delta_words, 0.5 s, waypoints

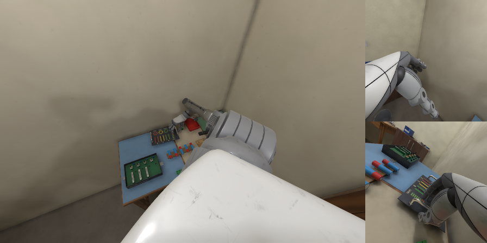R -55 782 612, -22 96 -17, -88 -27 -40, 36, tips 14 25 134, 25 77 135, 6 77 135, -11 78 132. L -416 66 -308, -13 67 73, 99 11 7, 104, tips 9 10 133, 25 -112 135, 7 -113 135, -11 -113 131. Base. Head -58 47. Camera 822, 0 74 68, 100 0 0

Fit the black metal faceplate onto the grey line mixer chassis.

R right 1 down 1 tipaway 0 close 20t502513501i501490499m500490498r499489497 L right 0 tipaway 0 B500500500
